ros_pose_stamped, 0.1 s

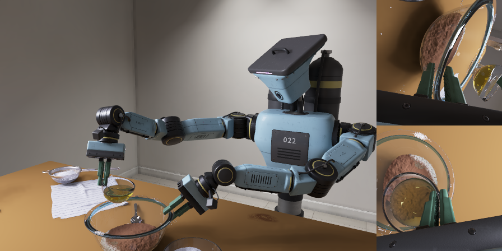R 646 -451 197, 40 15 -91, 55 -83 11, 4. L 569 -258 106, 44 -66 -61, 34 -51 79, 17. Camera 1324 209 563, -86 -46 -20, -47 88 0
right_pose: {position: {x: 0.6460, y: -0.4514, z: 0.1973}, orientation: {x: -0.931, y: -0.294, z: -0.215, w: 0.010}}
right_gripper: {position: 0.0044}
left_pose: {position: {x: 0.5691, y: -0.2583, z: 0.1057}, orientation: {x: 0.859, y: 0.262, z: 0.126, w: 0.421}}
left_gripper: {position: 0.0172}

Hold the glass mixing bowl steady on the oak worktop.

right_pose: {position: {x: 0.6631, y: -0.4444, z: 0.2058}, orientation: {x: -0.913, y: -0.334, z: -0.233, w: -0.032}}
right_gripper: {position: 0.0003}
left_pose: {position: {x: 0.5708, y: -0.2568, z: 0.1056}, orientation: {x: 0.855, y: 0.266, z: 0.128, w: 0.426}}
left_gripper: {position: 0.0000}
